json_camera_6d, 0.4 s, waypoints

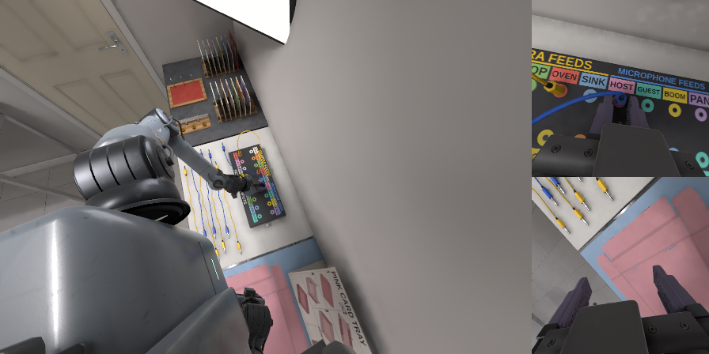R -85 434 651, -27 31 91, 95 26 20, 94. L -23 52 969, 60 10 79, 32 88 -35, 23. Head 64 68. Camera 994, 0 -37 -93
{"right": {"position": [-0.085, 0.434, 0.651], "rotation": [0.176, -0.915, 0.364, 0.945, 0.260, 0.197], "gripper": 0.094}, "left": {"position": [-0.023, 0.052, 0.969], "rotation": [0.732, -0.466, -0.496, 0.323, 0.880, -0.350], "gripper": 0.023}, "head": [1.117, 1.187]}

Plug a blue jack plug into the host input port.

{"right": {"position": [-0.085, 0.434, 0.652], "rotation": [0.176, -0.915, 0.364, 0.945, 0.260, 0.197], "gripper": 0.094}, "left": {"position": [-0.109, 0.026, 0.894], "rotation": [0.904, -0.323, -0.281, 0.249, 0.930, -0.270], "gripper": 0.023}, "head": [1.116, 1.187]}
